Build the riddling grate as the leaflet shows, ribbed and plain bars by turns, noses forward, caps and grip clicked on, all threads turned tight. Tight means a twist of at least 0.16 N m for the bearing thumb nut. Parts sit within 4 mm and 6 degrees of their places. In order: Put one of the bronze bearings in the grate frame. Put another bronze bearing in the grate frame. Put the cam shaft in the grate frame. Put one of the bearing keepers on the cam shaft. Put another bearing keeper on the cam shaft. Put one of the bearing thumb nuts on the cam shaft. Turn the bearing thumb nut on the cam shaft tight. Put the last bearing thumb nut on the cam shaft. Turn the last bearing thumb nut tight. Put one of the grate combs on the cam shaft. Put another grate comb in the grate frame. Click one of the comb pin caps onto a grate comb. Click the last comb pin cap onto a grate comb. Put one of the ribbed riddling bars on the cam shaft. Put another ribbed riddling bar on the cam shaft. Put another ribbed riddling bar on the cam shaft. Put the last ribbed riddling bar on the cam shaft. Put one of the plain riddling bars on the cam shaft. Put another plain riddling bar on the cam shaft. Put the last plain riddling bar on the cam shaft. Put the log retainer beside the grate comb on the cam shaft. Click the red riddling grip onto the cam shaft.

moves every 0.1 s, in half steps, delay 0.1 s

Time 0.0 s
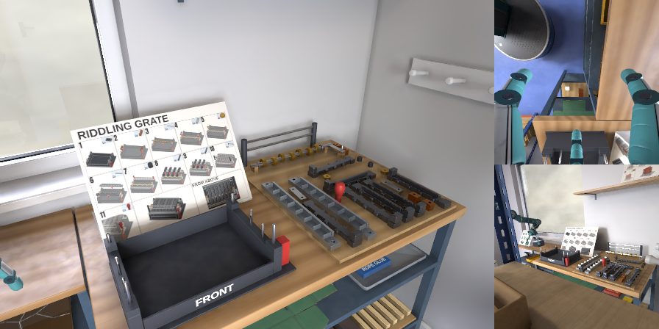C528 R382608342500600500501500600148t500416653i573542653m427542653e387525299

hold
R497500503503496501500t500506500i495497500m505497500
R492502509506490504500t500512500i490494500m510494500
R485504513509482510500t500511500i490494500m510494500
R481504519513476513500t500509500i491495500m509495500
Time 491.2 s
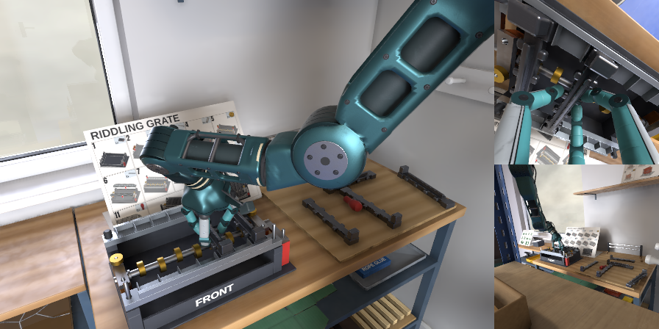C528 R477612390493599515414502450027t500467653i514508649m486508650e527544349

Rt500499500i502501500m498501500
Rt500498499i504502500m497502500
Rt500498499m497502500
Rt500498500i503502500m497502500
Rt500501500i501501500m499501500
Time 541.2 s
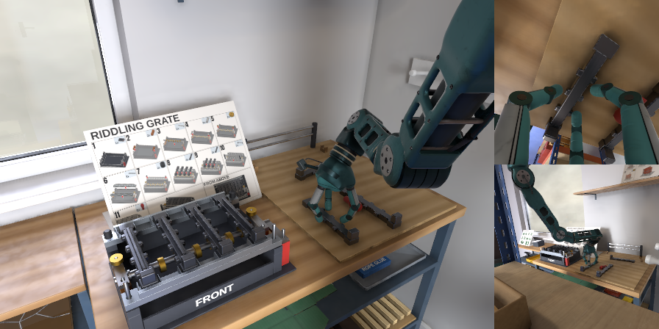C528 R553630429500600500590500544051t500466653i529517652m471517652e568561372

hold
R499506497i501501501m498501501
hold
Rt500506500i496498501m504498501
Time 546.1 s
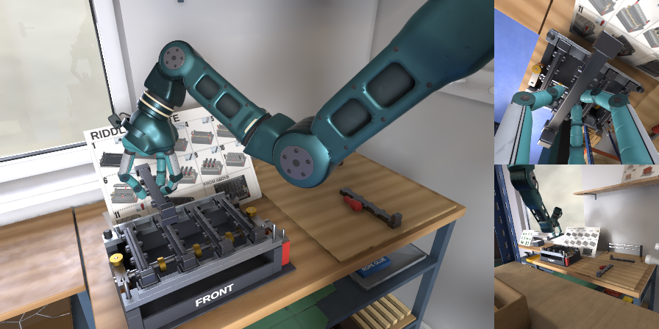C528 R454586389497600505587500550025t500469653i513508649m487508649e523552363

R499574467i483482486m516483487
R502564481i484482486m516483487
R501548492t500535482i484482486m515483487
R502534496i484482486m515483487
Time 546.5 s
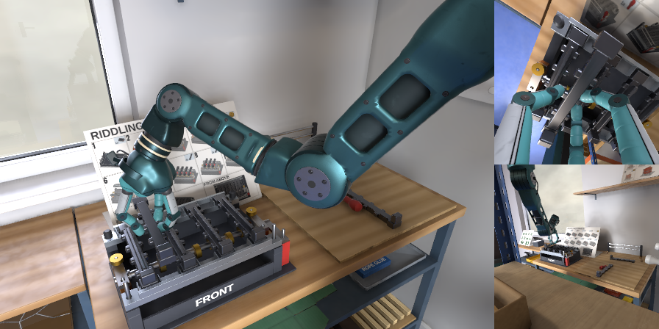C528 R454601382497600505587500550025t500469653i513508649m487508649e527557357

R500514500i484482486m515483487
Ri484482486m515483487
Ri484482486m515483487
Ri485482486m515483487
Ri485482487m514483487
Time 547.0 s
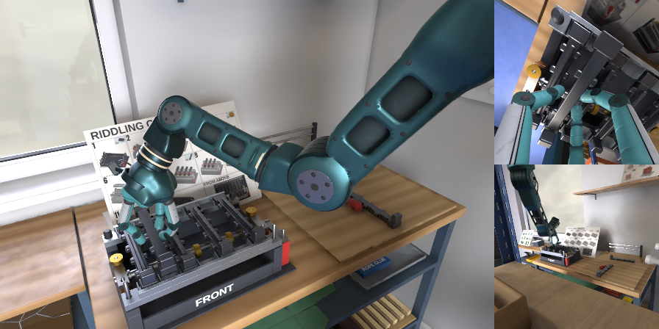C528 R454605382497600505587501550025t500469653i513508649m487508649e528558356

Ri485482487m514483487
Ri485482487m514483487
Ri485482487m514483488
Ri485482487m514483488
Ri486482487m514483488
Ri486482487m513483488
Ri486481487m513483488
R501498498i486481488m513483488
R500502500498498499500i486481488m513483488
R500504500i486481488m513483488
R499506502496498498500i487481488m513483488
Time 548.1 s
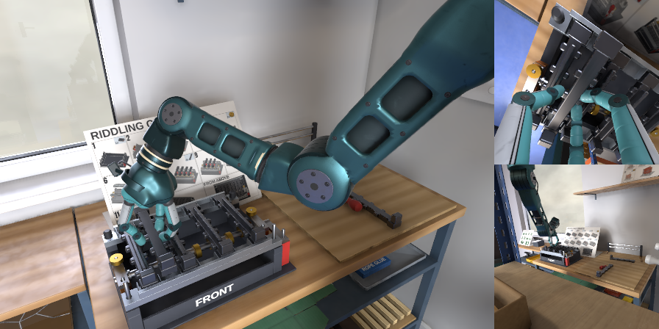C528 R453606382497600504586501551025t500469653i513508649m487508649e528558356

R501506503i487481488m513482489
R502506501i487481488m512482489
R503504497i487481488m512482489
R503504493i487481488m512482489
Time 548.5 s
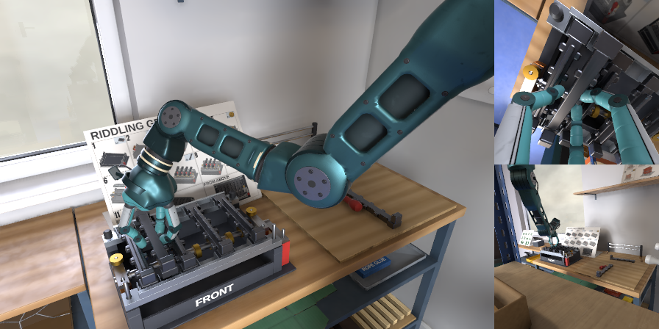C528 R453608382498600503586501551025t500469653i513508649m487508649e527557357

R502504494i487481488m512482489
R501506498i488481488m512482489
R500508500i488481488m512482489
R500506500500498500500i488481488m512482489
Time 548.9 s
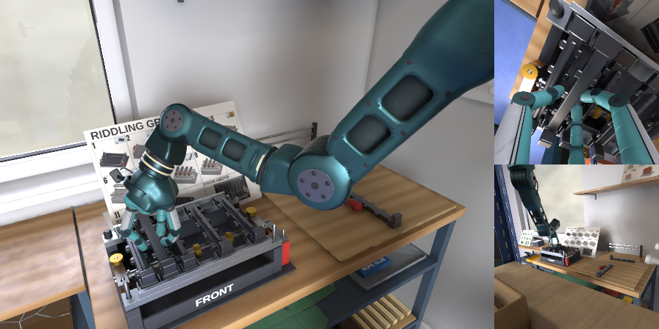C528 R454609382497600503586501551024t500469653i513508649m487508649e528558356

Ri488481488m511482489
Rt500535482i488481489m511482489
Ri488481489m511482489
R498498499500500500500i488480489m511482489
Ri489480489m511482489
Ri489480489m511482489
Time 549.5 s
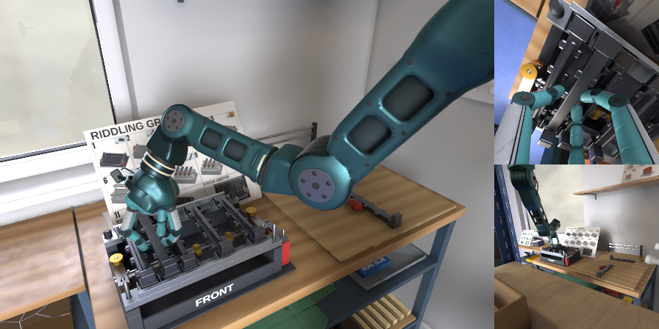C528 R454609382496600503585502552024t500469653i513508649m487508649e528558356

Ri489480489m511482489
R500496500500500500500i489480489m510482489
Ri489480489m510482489
Ri489480489m510482490
Ri489480489m510481490
Ri489480489m510481490
Ri489480489m510481489
Ri489480489m510481489
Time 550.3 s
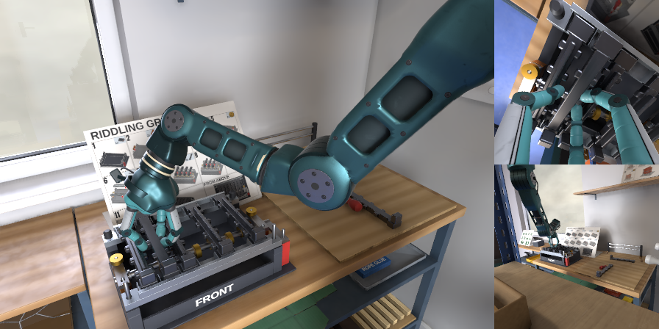C528 R454609382496600503585502552025t500469653i513508649m487508649e528558356

Ri489481489m510481489
R500500500t500529487i490486492m510486492
Rt500512496i496494497m503494497
Rt500499500i501500500m499500500
Rt500499500
Rt500498500i502501500m499501500
Rt500498500i502501500m498501500
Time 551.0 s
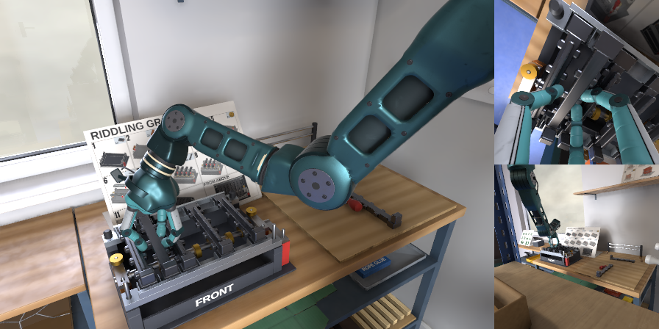C528 R454609382496600503585502552028t500467653i515509650m485508649e528558356

Rt500496500i504503500m495503500
hold
Rt500496500m497502500
Rt500496500
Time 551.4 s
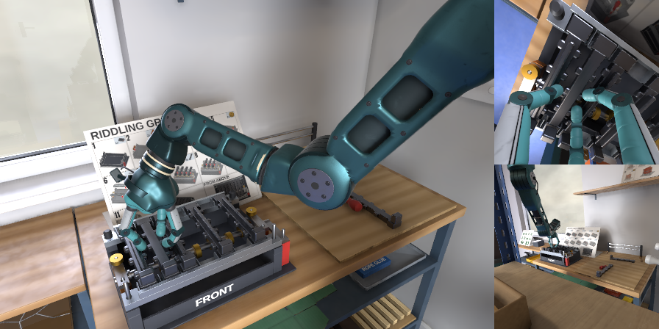C528 R454609382496600503585502552033t500466653i518510650m482510649e528558356

R501500498t500496500
R500492496501500498500t500496501
R502480496t500494500i505503501m495503501
R509468508501502498500t500494500i509505502m492505502
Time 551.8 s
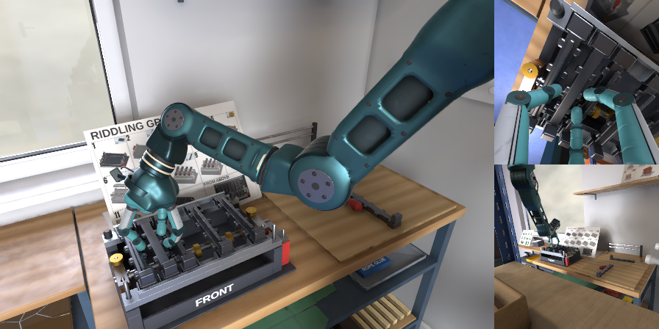C528 R454608382497600503585501552037t500464653i519511650m481511649e528558356

R525462524498504499500i509505502m491505502
R543470547498508499500t500502500i507504502m493504502
R559482565500512500500t500506500
R570494576500522500500t500507500m498501501
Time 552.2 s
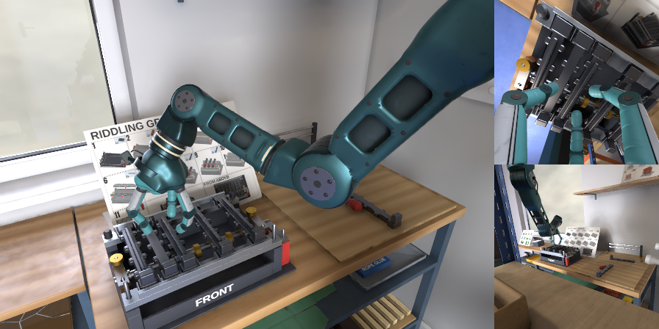C528 R460601388497600503587501548053t500460652i528516652m472516652e530558358

R573498579498530499500t500504500
R573500579499534497500
R572500581501538498500
R573500579501540498500
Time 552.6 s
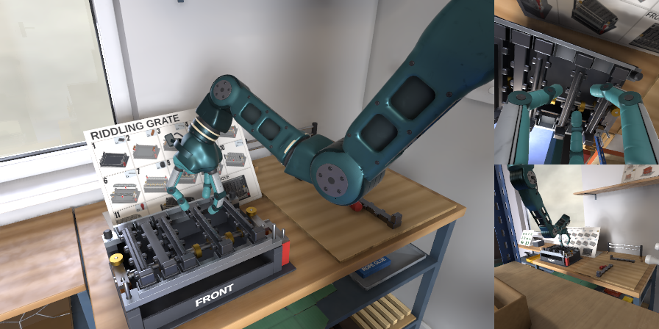C528 R475601404498600502596501529051t500466652i529517652m471517652e537560362

R573498579501540498500
R573500579499540497500
R573500579498542499500
R572500581500542500500
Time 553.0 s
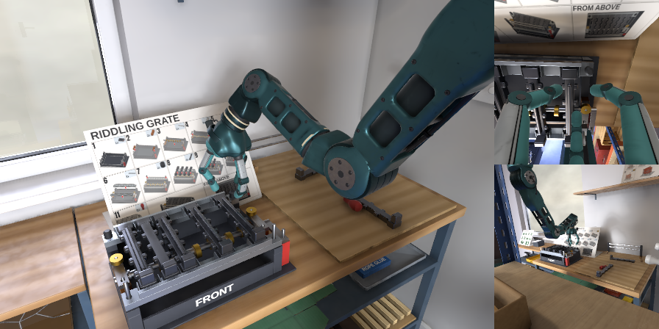C528 R491601421499600502600501500051t500466652i529517652m471517652e544561366

R570500580500540500500
R571500578501540498500
R573502579501540498500
R573508579500538500500
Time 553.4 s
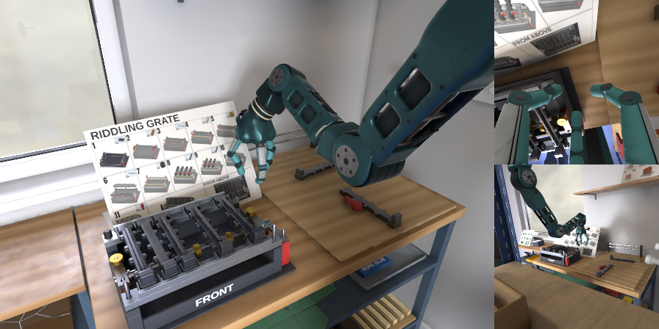C528 R506601437500600501595500470051t500466652i529517652m471517652e548559372

R569518577500536500500
R562540568500530500500
R551558554501522498500
R534566537503514499500
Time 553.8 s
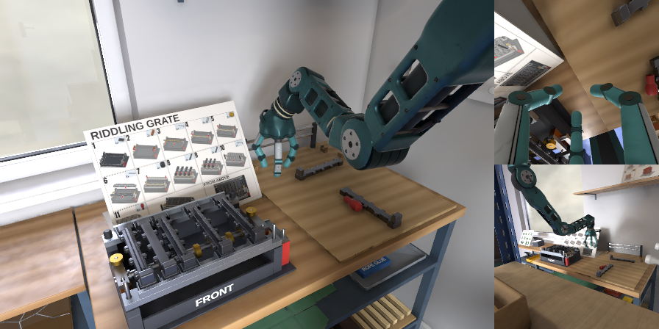C528 R520607453500600500586500448051t500466652i529517652m471517652e553556380

R519566521503508499500
R507556509502504501500
R503540503
R500522500
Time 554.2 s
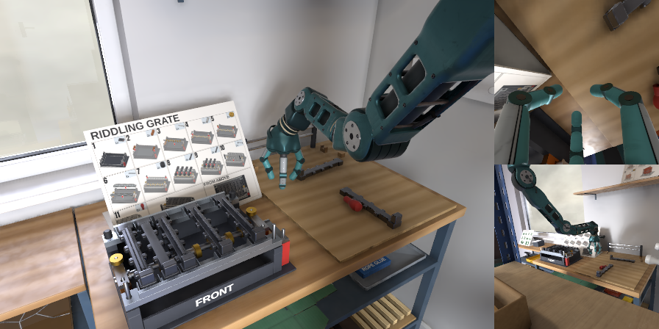C528 R523619457500600500582500443051t500466652i529517652m471517652e554554383

R500508500
hold
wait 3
R498502499
hold
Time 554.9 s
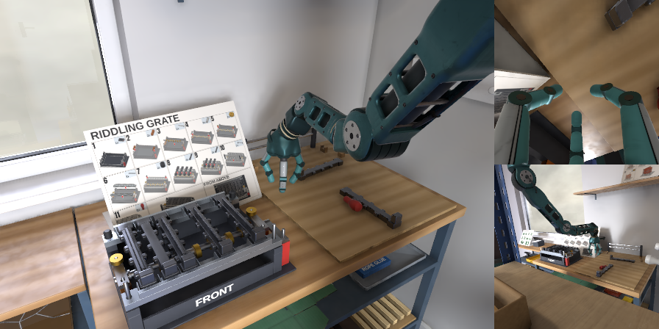C528 R524621457500600501583501444051t500466652i529517652m471517652e554554383

hold
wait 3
Re500506500
R500498500
Re500516500
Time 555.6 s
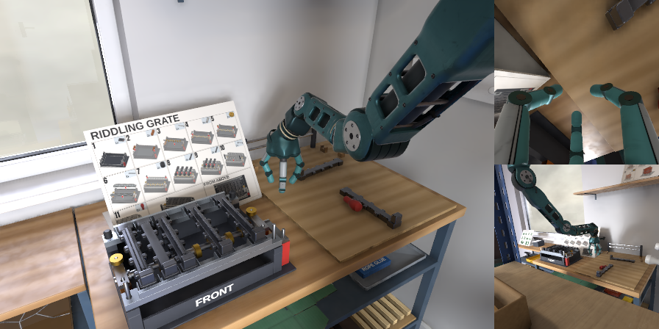C528 R523621457500600501583501444051t500466652i529517652m471517652e554554383

Re500518500
Re501524498
Re500522500
Re500526500
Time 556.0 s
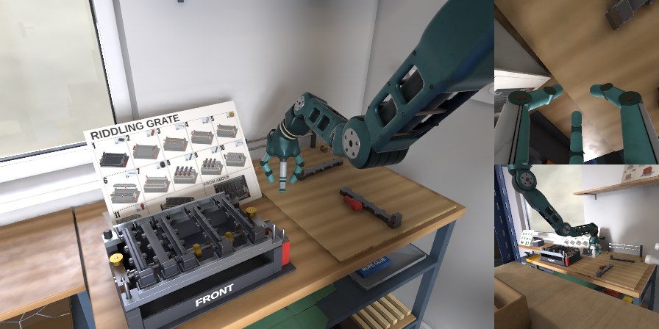C528 R523621457500600501583501444051t500466652i529517652m471517652e554558383

Re500528500
Re499530502
Re499532502
R499498502e498534504
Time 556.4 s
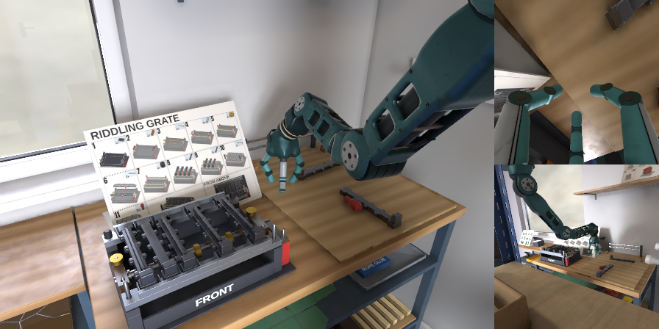C528 R523621457500600501583501444051t500466652i529517652m471517652e554564382

Re498536504
Re498536506
Re498538506
Re497538507
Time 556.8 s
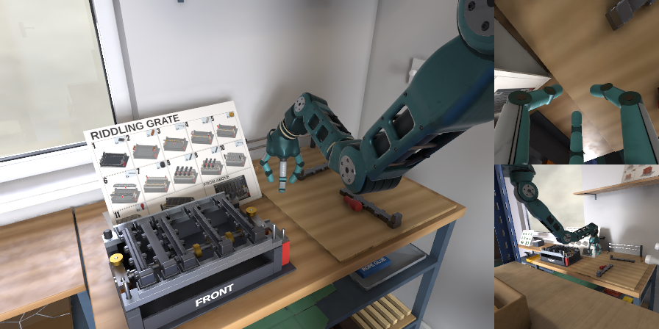C528 R523621457500600501583501444051t500466652i529517652m471517652e554571383

Re497538507
Re496536509
Re498536510
Re497534512
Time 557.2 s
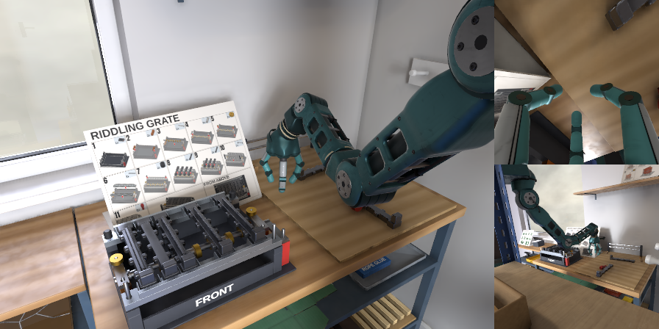C528 R523621457500600501583501444051t500466652i529517652m471517652e554579384

Re497534512
Re497532512
Re496532514
Re496532514
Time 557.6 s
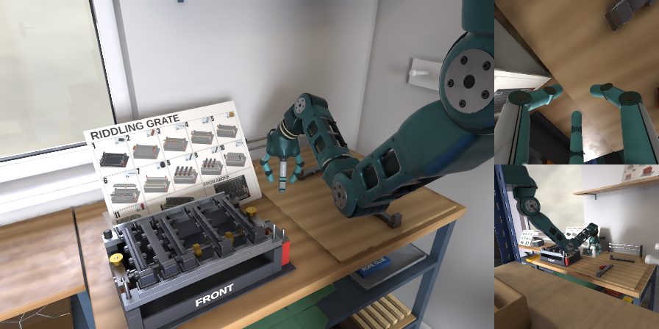C528 R523621457500600501583501444051t500466652i529517652m471517652e553586386

Re496532515
Re496530515
Re496528515
Re496528515
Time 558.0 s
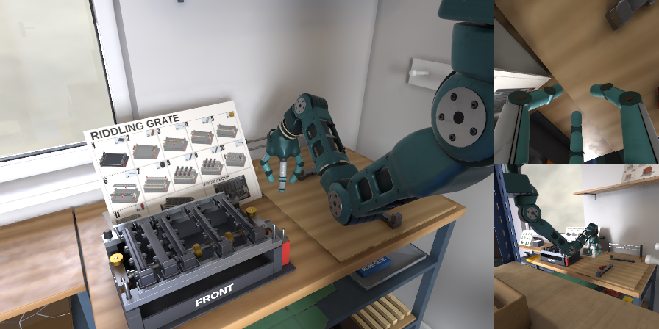C528 R523621457500600501583501444051t500466652i529517652m471517652e553593389

Re496528515
Re495526517
Re495526517
Re495526517
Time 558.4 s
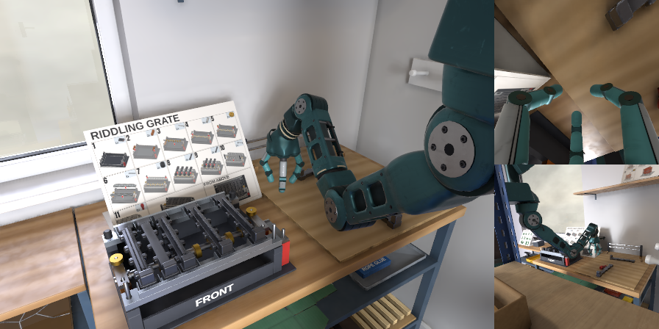C528 R523621457500600501583501444051t500466652i529517652m471517652e552599392

Re495526517
R500500500e495524517
Re495522517
Re496518515
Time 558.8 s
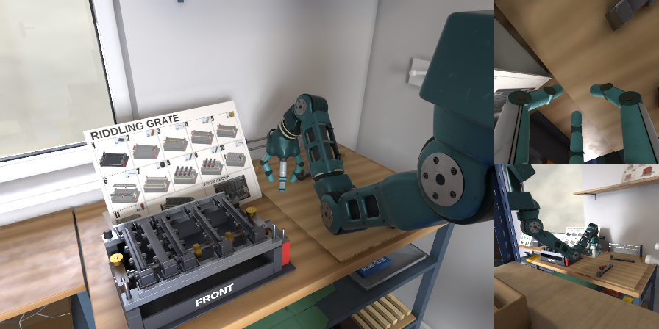C528 R523621457500600501583501444051t500466652i529517652m471517652e551604396

Re496516514
R500500500e497512512
Re496512509
Re496510509
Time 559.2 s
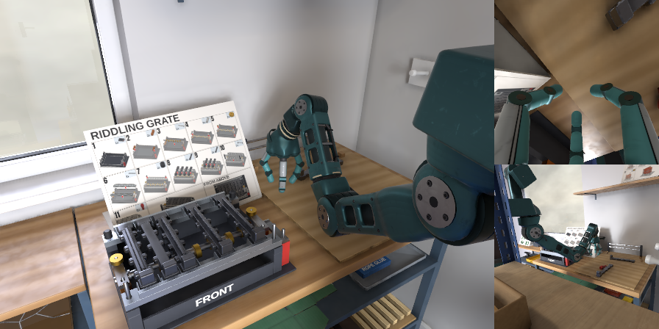C528 R523621457500600501583501444051t500466652i529517652m471517652e550608399

hold
R500502500e498508506
Re498506506
hold
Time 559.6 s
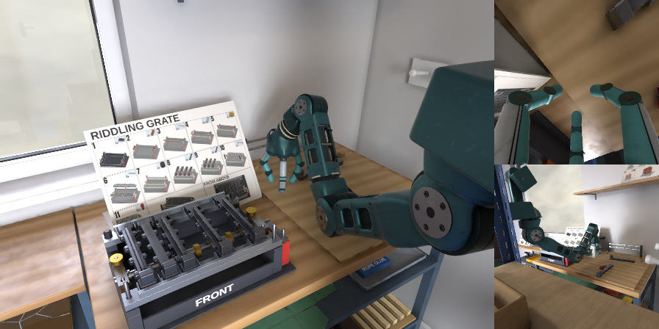C528 R523621457500600501583501444051t500466652i529517652m471517652e550609400

hold
hold
hold
R508494508
R516488518500502500500
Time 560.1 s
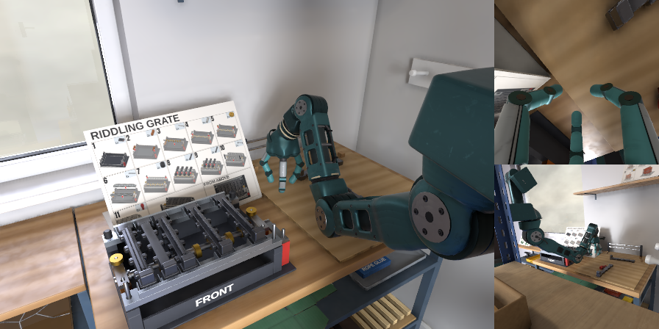C528 R523621457500600501583501444051t500466652i529517652m471517652e550610401

R530486532500508500500
R542490544500512500500
R555492559500518500500
R562494568500520500500
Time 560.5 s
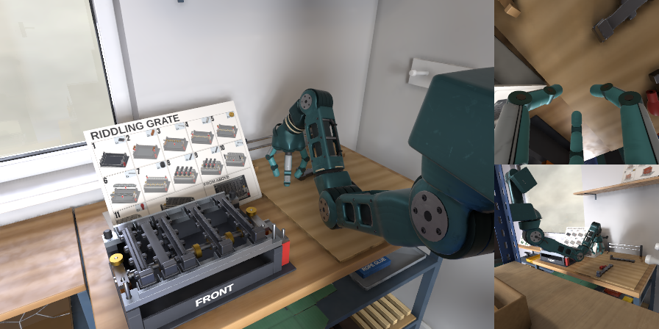C528 R529619463500600501580500440051t500466652i529517652m471517652e552606404

R568496575500522500500
R571498578500522500500
R571500578502524501500
R570502576502524501500
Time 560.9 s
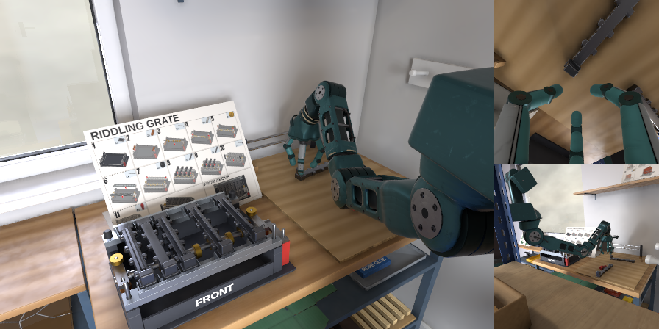C528 R543618478500600499570500428051t500466652i529517652m471517652e560596411

R565504571502520501500
R559506565503518499500
R544508549503512499500
R530510532
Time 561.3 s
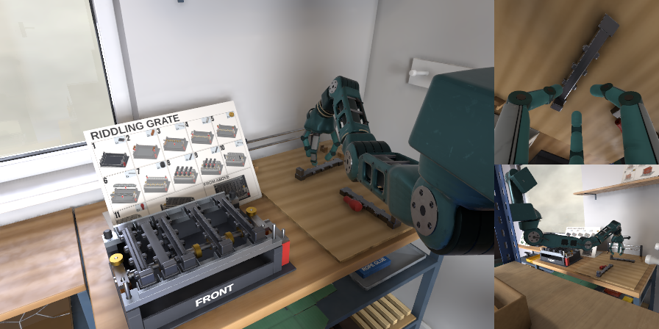C528 R556619493500600499558500419051t500466652i529517652m471517652e567583416

R515514520
R507518509
hold
R500504500500502500500
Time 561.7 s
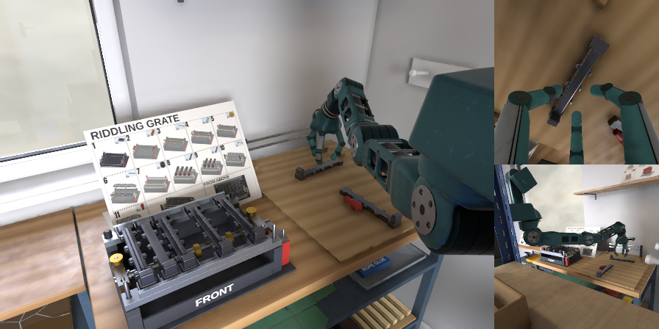C528 R561622497500600500556500417051t500466652i529517652m471517652e569576418

R500500500
hold
R500502500
R499508502
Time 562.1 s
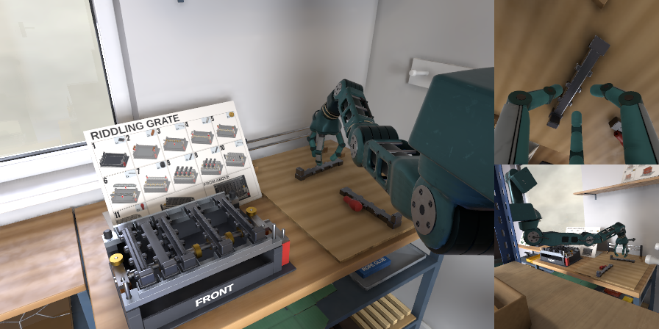C528 R561622497500600500555500417051t500466652i529517652m471517652e569576418

R499516502
R499522502
R497524501
R497522501
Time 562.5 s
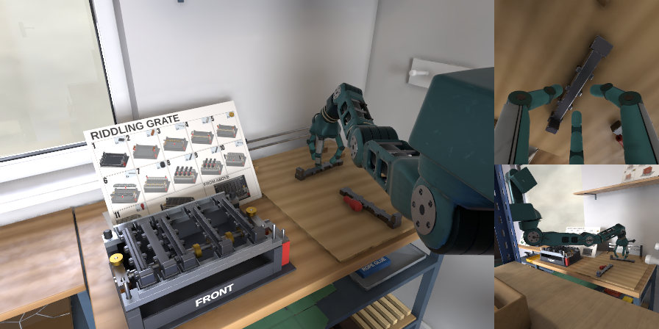C528 R561626498500600500555500417051t500466652i529517652m471517652e569577418

R499514502
R500508500
hold
hold
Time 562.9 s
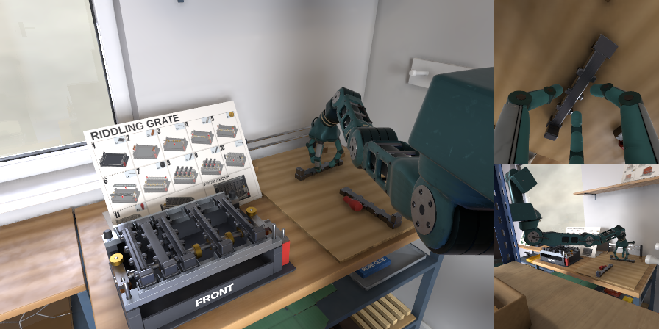C528 R560628498500600500556500417051t500466652i529517652m471517652e569577418

hold
R500508500
R500514500
R500518500501500498500
R500518500
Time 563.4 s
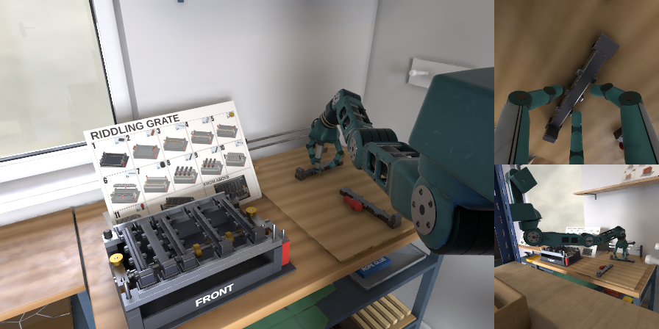C528 R560630498500600500556500417051t500466652i529517652m471517652e569578418

R497516501i502501501m498501501
hold
hold
Rt500503500i498499500m502499500
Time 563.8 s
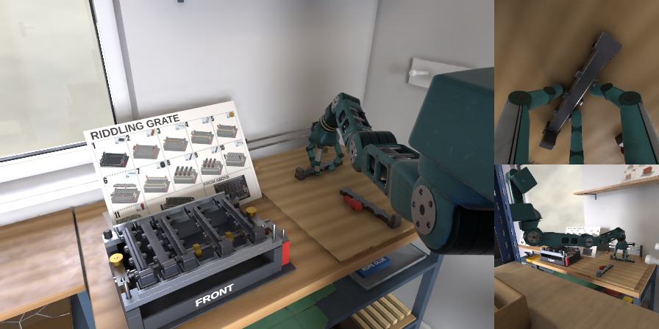C528 R560632498501600500556500417051t500466652i529517653m471517652e568579417

Rt500508500i493496500m507496500
Rt500512500i489494500m510494500
Rt500503500i489494500m511494500
Rt500498499i489494499m511493499
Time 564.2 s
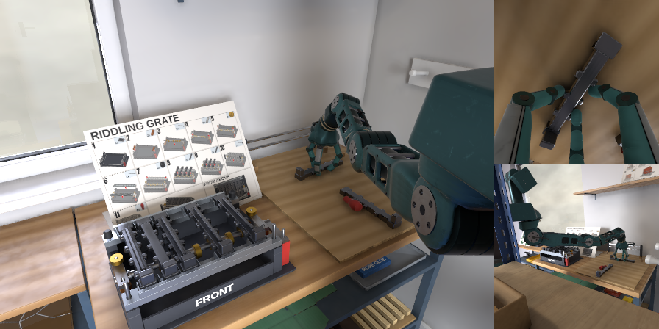C528 R560632498501600500556500417042t500470653i525514653m475515653e568579417

Rt500509497i494497497m506497497
Rt500521492i484490489m515491490
Rt500530487i476486482m523486483
Rt500524490i482489488m517489489
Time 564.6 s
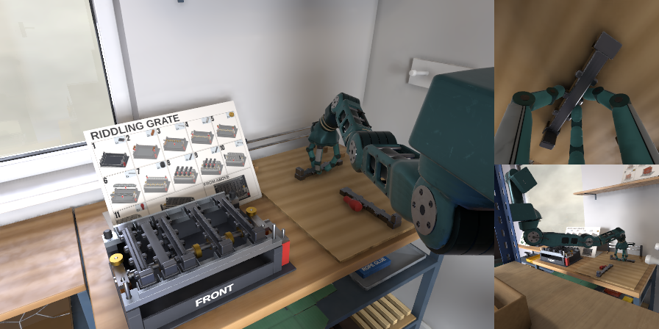C528 R560632498501600500556500417030t500470653i517510652m482510651e568579417

Rt500525490i485490491m514491492
Rt500524491i487490492m512491493
Rt500525490i487490492m512491493
Rt500526489i487490492m512490493
R500498500i488489492m511490493
R500492500i488489492m511490493
R500482500i488488492m511489493e500488500
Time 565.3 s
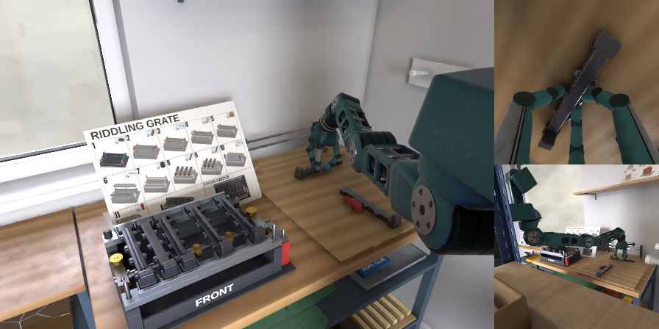C528 R560632498501600500556500417027t500470653i515508650m485509650e568579417

R500466500t500528488i487487491m512488492e500474500
R500452500t500530486i484485488m515486489e500462500
R501442498t500533483i482483485m517484486e502458501
R501446498i481482484m518483485e502460501
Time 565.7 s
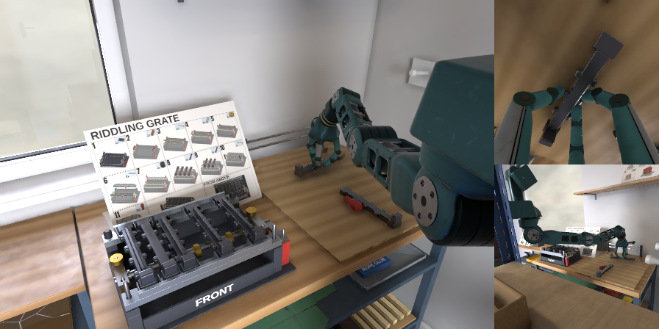C528 R560627498501600500556500417026t500469653i514508650m486508650e568575417

R500454500t500533484i481482485m518484486e502462501
R500462500i482482485m517484486e500464500
R500464500i483482486m516484487e500466500
R501464498t500533483i483482486m516484487e501468498
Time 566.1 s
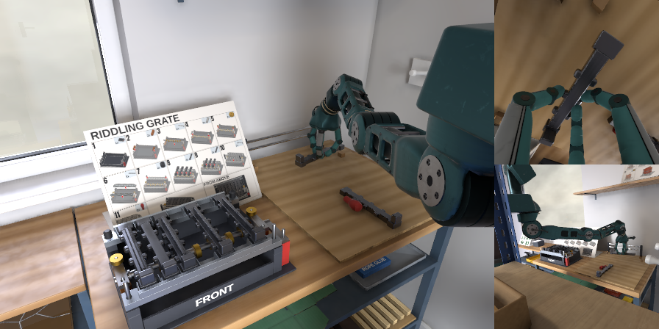C528 R560618498501600500555500417025t500469653i514508649m486508649e568567417

R501460498i483482486m516483487e501464498
R501460498i484482486m515483487e501462498
R500456500i484481486m515483487e500458500
R498460499i484481486m514483488e500464500
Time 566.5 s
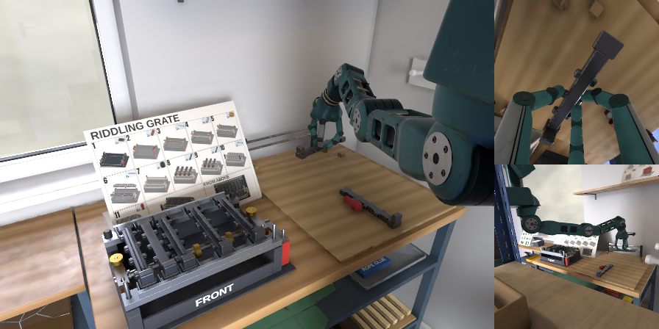C528 R560611498501600500556500417025t500469653i514508649m486508649e568560417

R498462499i485481487m514483488e500468500
R499464497t500534483i485481487m514483488e501468498
R501458498i485481487m513483489e503462499
R501456498i486481487m513483489e502458501
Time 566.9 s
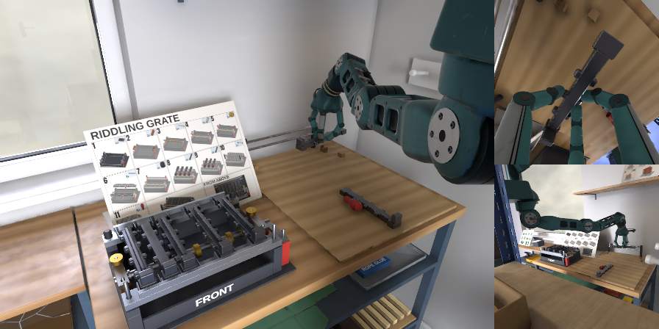C528 R560604498501600500556500417025t500469653i514508649m486508649e568553417

R501456498i486480487m512483489e502458501
R501456498i486480487m512483489e502460501
R500458500t500534482i487480487m512482489e502460501
R500460500i487480487m511482489e500462500
